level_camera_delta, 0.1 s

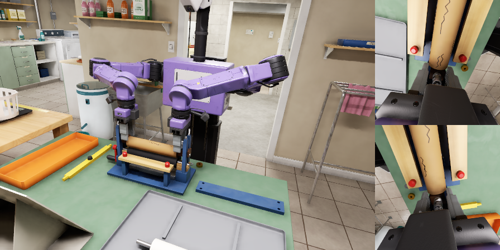R -218 426 841, 0 100 0, -32 0 -95, 38. L -5 427 769, 0 100 0, 32 0 95, 38. Base. Camera 586, 2 40 92, 100 -6 0

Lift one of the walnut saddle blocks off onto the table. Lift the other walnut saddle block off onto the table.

R500500500500500500488 L500500500500500500487 B500500500
